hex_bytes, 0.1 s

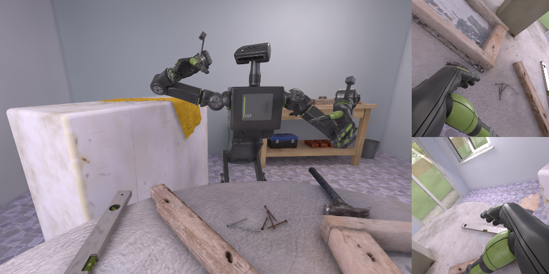R -54 -49 712, 27 40 -88, -96 2 -29, 96, tips 15 -12 123, 21 106 124, 4 106 125, -13 107 122, -28 104 102. L 424 164 654, -90 40 -14, -32 -42 85, 96, tips 15 12 123, 21 -106 124, 4 -106 125, -13 -107 122, -28 -104 102. Camera 395, 0 27 96, 100 2 0

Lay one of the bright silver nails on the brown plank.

7FE7FE7FA8017FF7FF0008008008008008008008008008008008008008008008008008067FC801800800000800800800800800800800800800800800800800800800
